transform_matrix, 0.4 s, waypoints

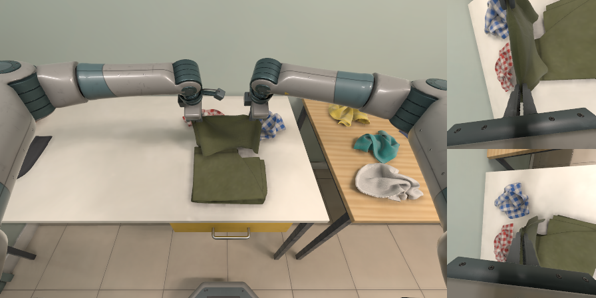R 716 -110 1024, 44 0 -90, -90 -2 -44, 7. L 711 92 1024, 44 -1 -90, -90 -2 -44, 7. Base. Head 0 50. Camera 135 0 1530, 64 0 -77, 0 -100 0
right matrix: 0.014 -0.896 0.444 0.716 -1.000 -0.017 -0.002 -0.110 0.010 -0.444 -0.896 1.024; gripper: 0.007
left matrix: 0.016 -0.896 0.444 0.711 -1.000 -0.020 -0.005 0.092 0.014 -0.444 -0.896 1.024; gripper: 0.007
base: 0.000 0.000 0.000
head: -0.001 0.872

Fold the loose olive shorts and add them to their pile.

right matrix: 0.015 -0.875 0.484 0.679 -1.000 -0.019 -0.002 -0.111 0.010 -0.484 -0.875 1.005; gripper: 0.004
left matrix: 0.014 -0.875 0.483 0.674 -1.000 -0.019 -0.006 0.091 0.015 -0.483 -0.876 1.005; gripper: 0.005
